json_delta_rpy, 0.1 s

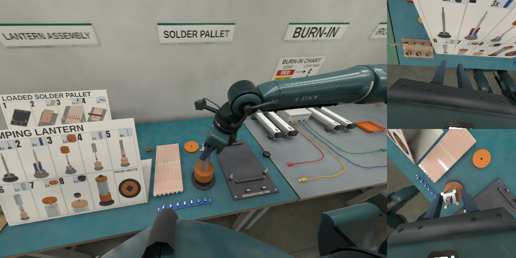R 379 -104 953, 16 30 -94, 86 -51 -2, 46. L 332 461 997, 17 -3 -99, -17 -99 0, 27. Base. Camera 113 -15 1278, 75 -14 -64, -18 -98 0

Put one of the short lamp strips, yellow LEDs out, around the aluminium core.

{"right": {"position": {"x": -1.9, "y": -3.6, "z": 12.1}, "rotation": {"roll": 0.0, "pitch": 0.0, "yaw": 0.2}}, "left": {"position": {"x": 3.5, "y": 11.5, "z": -4.0}, "rotation": {"roll": 0.2, "pitch": 1.1, "yaw": 1.2}}}
